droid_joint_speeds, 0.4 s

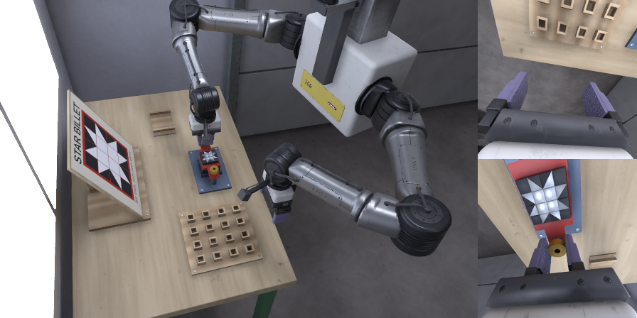R joints 96 37 -113 119 85 -71 7, 433 -142 87, 0 -1 -100, 96 -27 0, 27. L joints 96 55 -100 127 90 -84 57, 411 226 158, 0 0 -100, -25 -97 0, 94. Torso joints 330. Camera 862 683 1034, -38 -55 -75, -86 51 7

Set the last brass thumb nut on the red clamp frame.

[-0.04, 0.02, 0.04, 0.00, -0.01, -0.02, 2.06, 0.77, 0.00, 0.00, 0.00, 0.00, 0.00, 0.00, 0.00, 0.00, 0.002]
